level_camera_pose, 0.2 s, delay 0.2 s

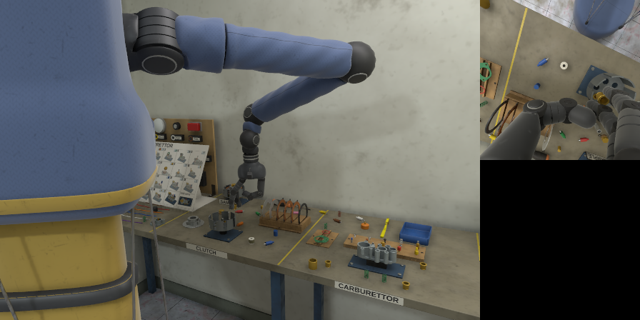R 34 483 1317, 2 100 3, -98 2 19, 22, tips 0 31 124, 15 88 177, -15 63 179. Base. Camera 632, -1 22 97, 100 4 0
R508621579502600503402502519022t500500500i500500500m500500500 B500500500

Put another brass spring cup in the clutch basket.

R491621594502600503400503496021i500483505m500516497
